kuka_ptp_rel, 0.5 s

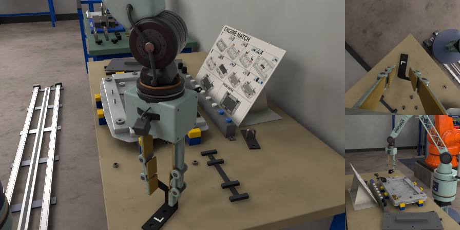R joints 31 30 117 0 33 -72, 591 -340 86, 0 0 -100, -64 76 0, 50. Torso joints 22. Camera 468 -841 558, 24 84 -48, 96 -28 0

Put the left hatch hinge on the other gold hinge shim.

PTP_REL {A1 0.00, A2 4.16, A3 1.33, A4 0.05, A5 -5.33, A6 0.45}
